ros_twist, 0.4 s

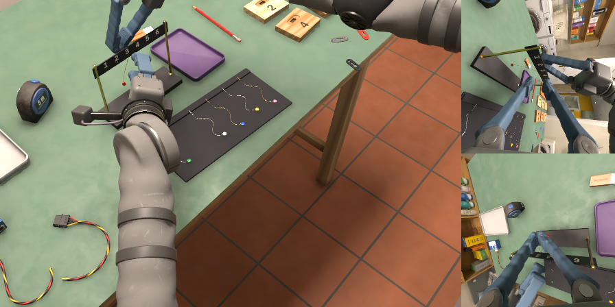R 794 -63 133, 26 43 -86, -3 -89 -45, 0. L 710 -44 134, 75 -61 -26, -1 -41 91, 19. Camera 176 349 748, 38 -46 -80, -77 -64 1

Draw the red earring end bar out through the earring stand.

right_twist: {linear: {x: 0.062, y: -0.002, z: -0.074}, angular: {x: -0.02, y: -0.30, z: -0.13}}
right_gripper: {position: 0.000}
left_twist: {linear: {x: -0.116, y: 0.086, z: 0.036}, angular: {x: 0.00, y: 0.00, z: -0.01}}
left_gripper: {position: 0.030}
